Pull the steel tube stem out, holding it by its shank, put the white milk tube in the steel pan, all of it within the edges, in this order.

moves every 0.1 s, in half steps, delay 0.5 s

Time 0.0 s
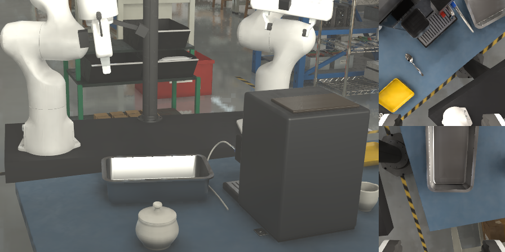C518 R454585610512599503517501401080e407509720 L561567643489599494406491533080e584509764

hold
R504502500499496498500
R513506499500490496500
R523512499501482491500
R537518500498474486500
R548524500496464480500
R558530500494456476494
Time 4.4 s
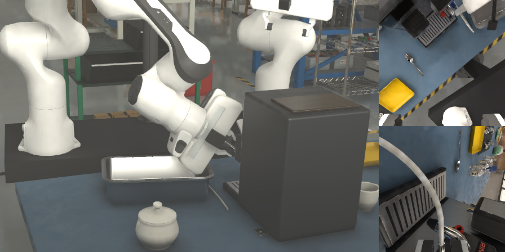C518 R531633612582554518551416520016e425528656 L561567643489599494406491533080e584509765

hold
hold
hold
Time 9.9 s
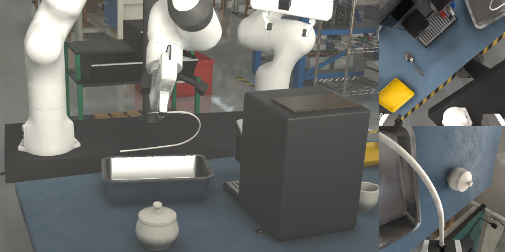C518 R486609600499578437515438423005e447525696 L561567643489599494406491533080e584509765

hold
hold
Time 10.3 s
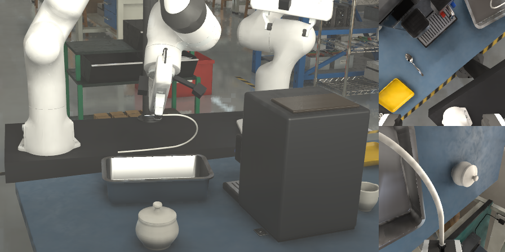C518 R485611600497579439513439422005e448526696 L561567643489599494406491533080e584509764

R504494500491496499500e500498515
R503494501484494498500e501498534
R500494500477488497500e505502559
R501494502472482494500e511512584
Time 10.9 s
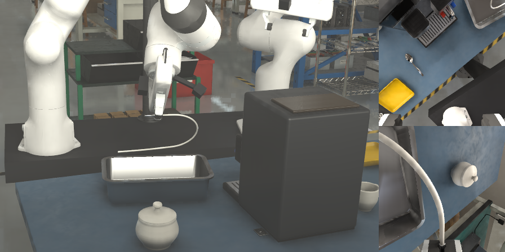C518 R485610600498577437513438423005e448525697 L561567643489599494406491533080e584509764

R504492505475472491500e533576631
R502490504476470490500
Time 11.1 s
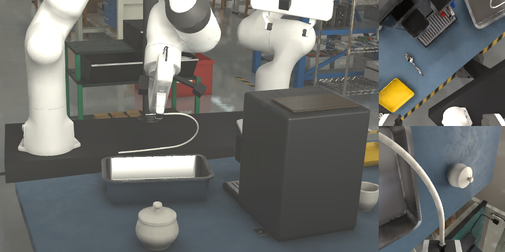C518 R485610599501573432515433428005e448525703 L561567643489599494406491533080e584509764

R502490506481468491500
R503490503486466493500
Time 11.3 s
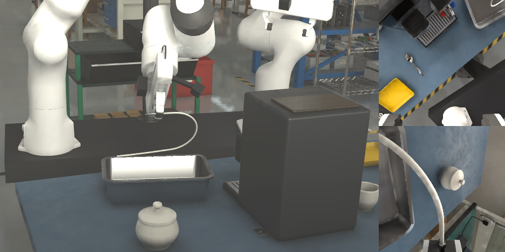C518 R485609600508566425518425436005e450528713 L561567643489599494406491533080e584509764

R503492501491466495500
R502494499497464499500
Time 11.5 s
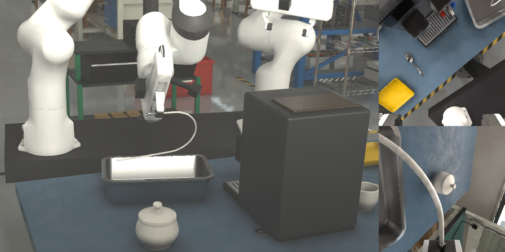C518 R486609600517558420521419445005e454535726 L561567643489599494406491533080e584509764

R500498500506466504500
R499504498514476514500
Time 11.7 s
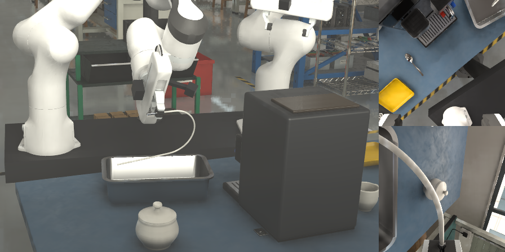C518 R486608600528551419524414455005e456544737 L561567643489599494406491533080e584509764

R498508496520490522500
R500508494523504523500
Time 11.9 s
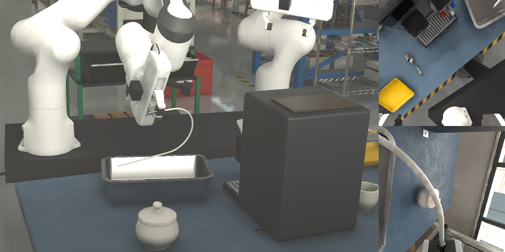C518 R486608600537548420527412460005e456546740 L561567643489599494406491533080e584509764

R498508494522514521500
R498506494519522520500e480460456
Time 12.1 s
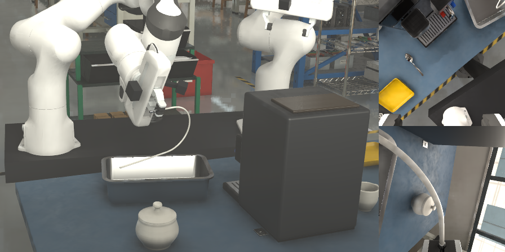C518 R486607600549547427533412466005e455545741 L561567643489599494406491533080e584509765

R500506496518526518500e488478472
R500506496517526515500e506504498
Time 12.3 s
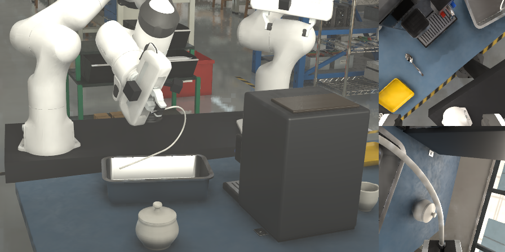C518 R487608600551555434541417463005e452538736 L561567643489599494406491533080e584509765

R501504497514526514500e524532522
R499504498514526512500e533548532
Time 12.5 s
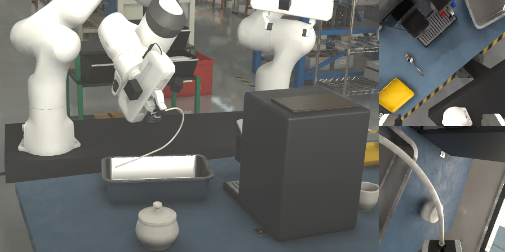C518 R486609600544565439547425454005e449532731 L561567643489599494406491533080e584509765

R497504499515528511500
R497504497516528508500
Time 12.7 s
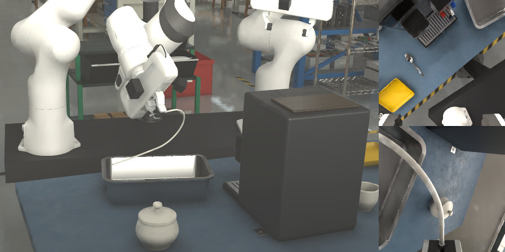C518 R486609599534573441548432444005e447529727 L561567643489599494406491533080e584509765

R497504499513526505500
R497502499508520503500
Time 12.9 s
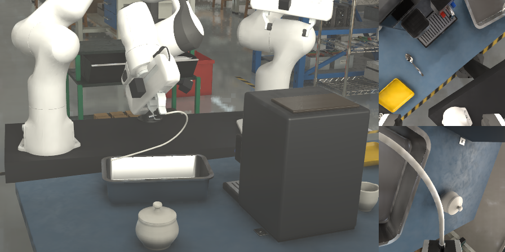C518 R486610598526578443546438436005e448530727 L561567643489599494406491533080e584509765

R498502501505512502500
R497502499503506503500
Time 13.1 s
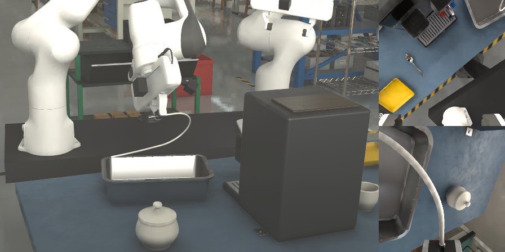C518 R486611598516582445541444429005e452535731 L561567643489599494406491533080e584509764

R500500500
hold
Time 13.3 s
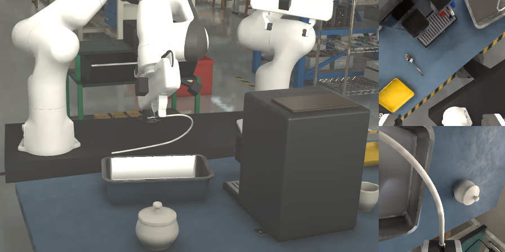C518 R486611598506586450533451419005e457542733 L561567643489599494406491533080e584509764

hold
hold
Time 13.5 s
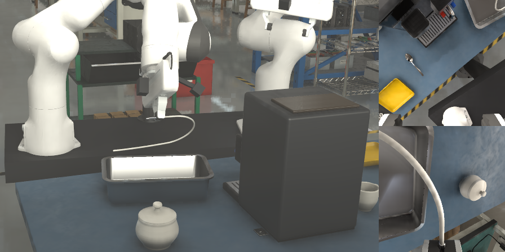C518 R486611598501588452528453416005e458544733 L561567643489599494406491533080e584509764

hold
hold
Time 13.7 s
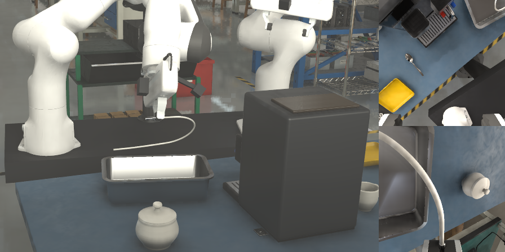C518 R485612598500588453527455415005e458544733 L561567643489599494406491533080e584509764

R499508498499504498500
R501522497499510498500
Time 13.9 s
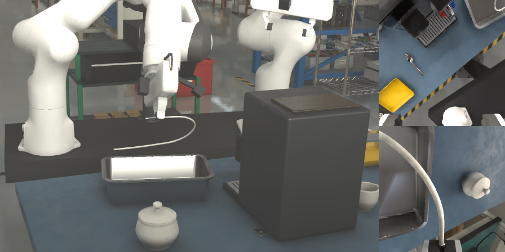C518 R485612598500588453527455415005e458544733 L561567643489599494406491533080e584509764

R501544497502514499500
R501562497504516498500
R499574498510512498500
R499578503518506497500
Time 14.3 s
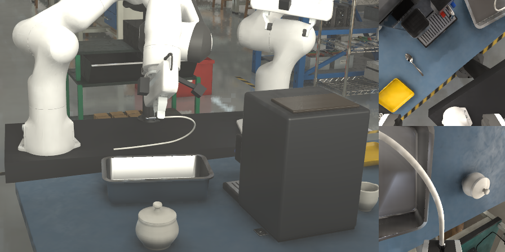C518 R485612598500588453526454415005e458544733 L561567643489599494406491533080e584509764

R500574506526504496500e514498455
R499570509531504496500
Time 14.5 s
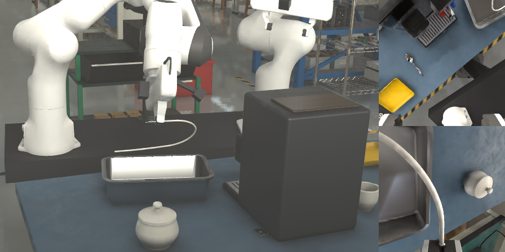C518 R486617598497588453520455413005e460547732 L561567643489599494406491533080e584509764

R499564509533504495500
R498558510534506494500
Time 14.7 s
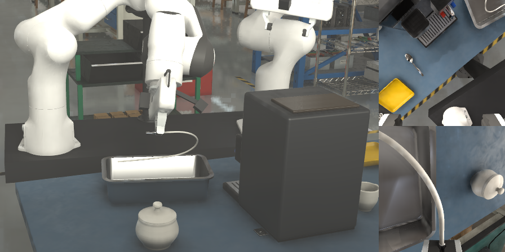C518 R486625597495590456515457411005e463549729 L561567643489599494406491533080e584509765

R499550509530508494500
R500542506524508494500
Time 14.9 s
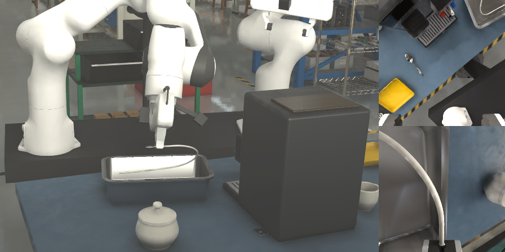C518 R485631598496593462514463408005e464549727 L561567643489599494406491533080e584509765

R500536506518506497500
R500530504512506497500
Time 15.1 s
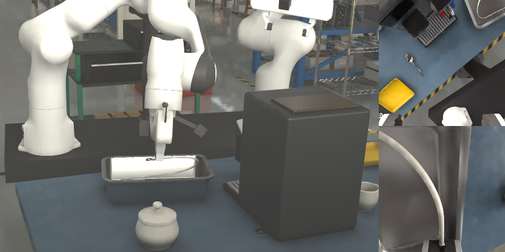C518 R485641599497597477511477403005e466548718 L561567643489599494406491533080e584509765

R499526503508506499500e507514486
R498520501504504498515
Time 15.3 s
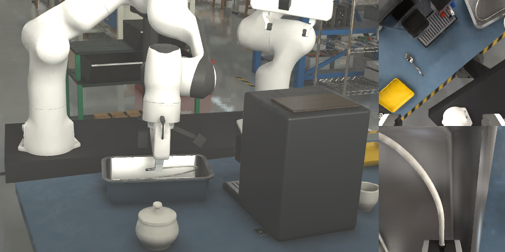C518 R485645600498599486509487401005e466548715 L561567643489599494406491533080e584509765

R498512501502502499500
hold
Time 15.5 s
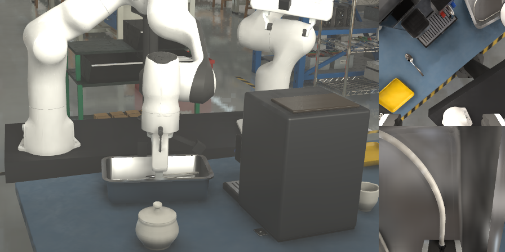C518 R485650600499600494506494400005e467548710 L561567643489599494406491533080e584509765

hold
hold
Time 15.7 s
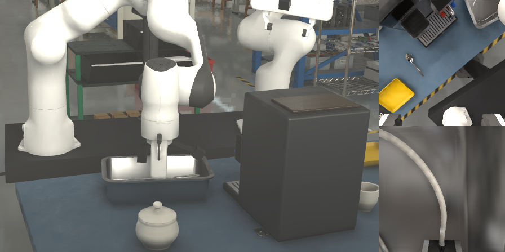C518 R486653601500600499503499400005e467548707 L561567643489599494406491533080e584509765

hold
hold
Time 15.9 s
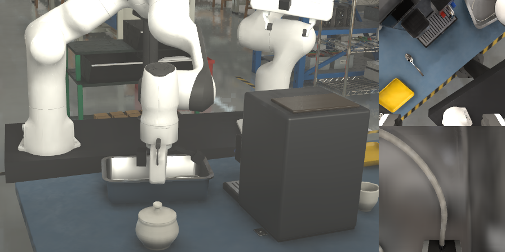C518 R485655601500600500502500400005e468550706 L561567643489599494406491533080e584509764

hold
R488496498
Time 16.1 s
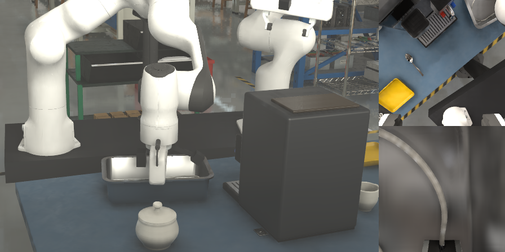C518 R485655601500600500502500400020e468550706 L561567643489599494406491533080e584509764

R478490498498500501500
R475472497489500500500
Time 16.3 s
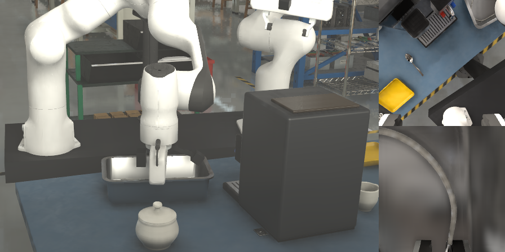C518 R485655601500600500502500400020e468550706 L561567643489599494406491533080e584509764

R482452499480498500505
R490436502471496499500e481480560
R500428504468492500524e479488574
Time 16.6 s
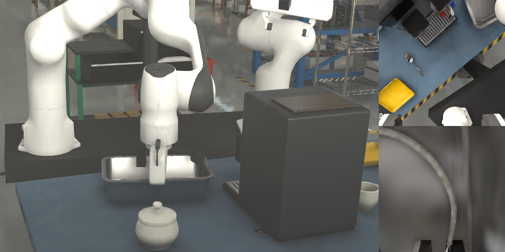C518 R484655601500600500502500400020e468550706 L561567643489599494406491533080e584509764

R507426512465488504500
R510430518465486504531
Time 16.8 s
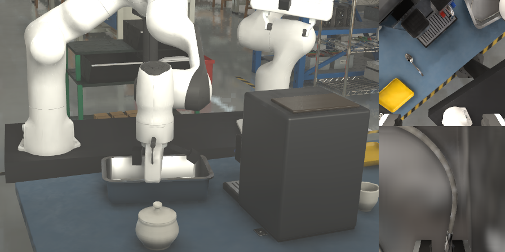C518 R482654601500600498502498400020e468549706 L561567643489599494406491533080e584509764

R512436528465486504500
R514440533465484504512
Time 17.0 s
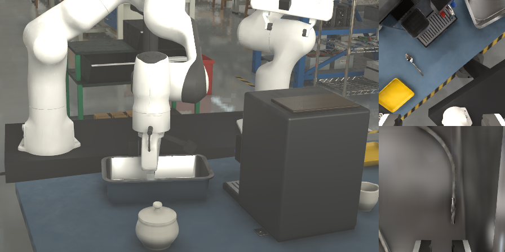C518 R480647601501599489503489401020e466546710 L561567643489599494406491533080e584509764

R515446535468484502500
R514452533472486501505e469516567
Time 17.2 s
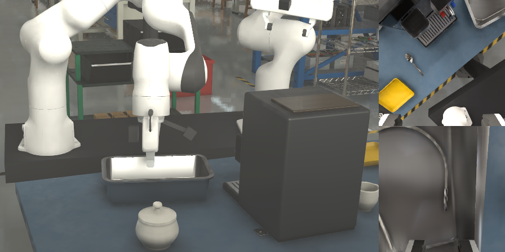C518 R481639601501597477506477403042e464544718 L561567643489599494406491533080e584509764

R511464526478490500500
R510478518485492500500
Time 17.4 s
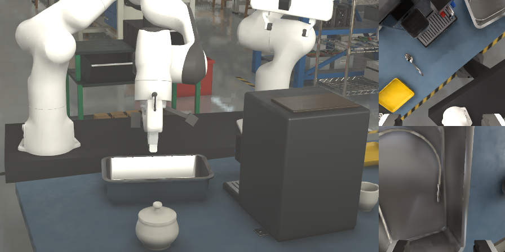C518 R482632604502593464512464407063e460543726 L561567643489599494406491533080e584509764

R503490507
hold
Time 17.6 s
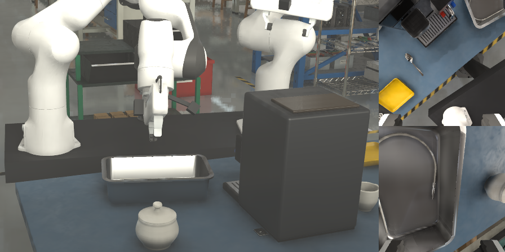C518 R483624609504587451519451415075e455544739 L561567643489599494406491533080e584509764

hold
hold
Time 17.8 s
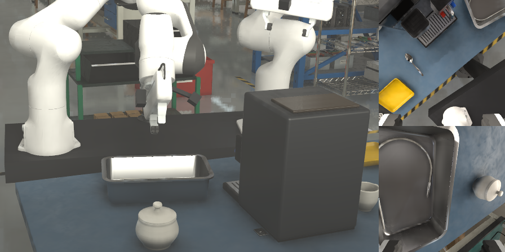C518 R484620611506583445522445420080e453545743 L561567643489599494406491533080e584509764

hold
hold
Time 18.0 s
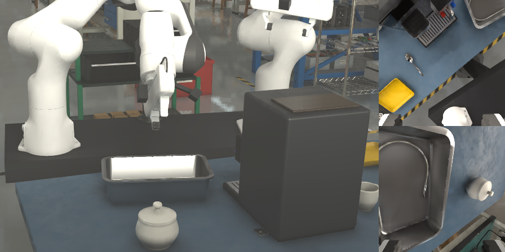C518 R485618613508581441524441423080e451546747 L561567643489599494406491533080e584509764

hold
hold
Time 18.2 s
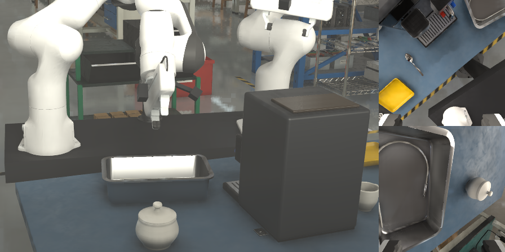C518 R485618613508581441524441423080e451546747 L561567643489599494406491533080e584509765

hold
hold
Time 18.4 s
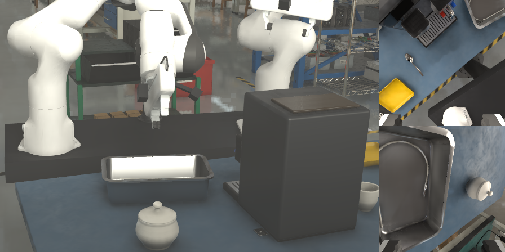C518 R485618613508581441524441423080e451546747 L561567643489599494406491533080e584509765

hold
hold
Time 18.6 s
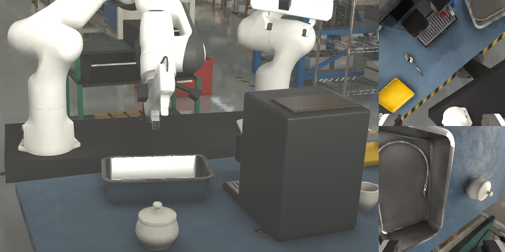C518 R485618613508581441524441423080e451546747 L561567643489599494406491533080e584509765

hold
hold
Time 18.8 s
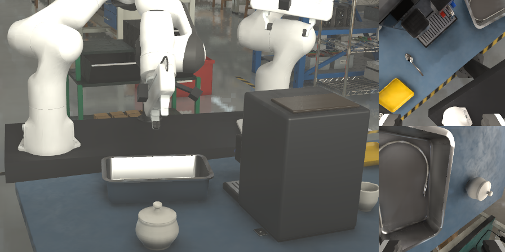C518 R485618613508581441524441423080e451546747 L561567643489599494406491533080e584509765

done
